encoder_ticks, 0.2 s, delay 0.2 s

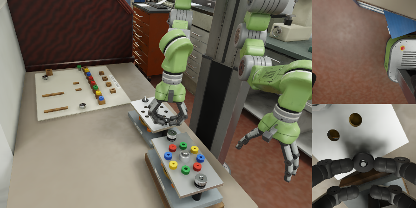R joints -43 29 34 47 133 130 39, 503 192 87, 8 6 -99, -73 68 -1, 20, tips 18 -18 131, 18 18 131, -18 14 129, -18 -14 129. L joints 44 -21 72 64 116 153 162, 358 468 72, 0 0 -100, 0 -100 0, 126, tips 18 74 147, 18 -74 147, -18 -74 147, -18 74 147. Torso joints 759. Base. Camera 914 590 520, -57 -63 -53, -77 64 7
1560,2375,2433,2578,3559,3525,2487,20,18,-18,131,18,18,131,-18,14,129,-18,-14,129,2551,1807,2871,2771,3365,3788,3886,126,18,74,147,18,-74,147,-18,-74,147,-18,74,147,759,0,0,2048

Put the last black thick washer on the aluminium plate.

1561,2378,2407,2582,3580,3492,2508,5,18,-15,129,17,14,130,-18,14,129,-18,-14,130,2551,1807,2871,2771,3365,3788,3886,126,18,74,147,18,-74,147,-18,-74,147,-18,74,147,759,0,0,2048
